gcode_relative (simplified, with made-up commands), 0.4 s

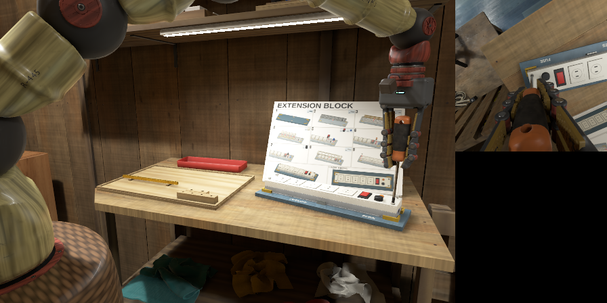R 714 -384 956, 1 0 -100, 17 98 0, 26. Base. Camera -48 -530 1130, 74 64 -21, 65 -76 -2

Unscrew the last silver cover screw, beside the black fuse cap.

G91 G1 X0.4 Y3.9 Z0.1 A0.0 B-0.1 C48.8 S0.0
